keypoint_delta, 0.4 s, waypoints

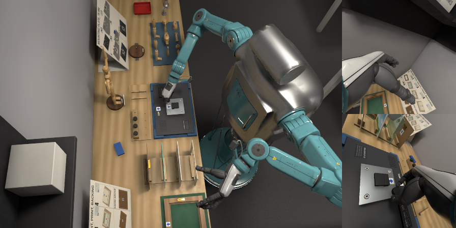R 22 1535 853, -1 100 -1, -60 -1 -80, 16, tips 13 25 124, 18 68 125, 6 45 69. L 119 982 224, -87 49 4, -1 -11 99, 96, tips 15 12 123, 21 -106 124, 4 -106 125. Base. Camera 1591, 2 90 44, 100 -3 0

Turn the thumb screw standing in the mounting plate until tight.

R500500500490500487510500514t491514499i510486499m500500499 L500500500500500500500500500
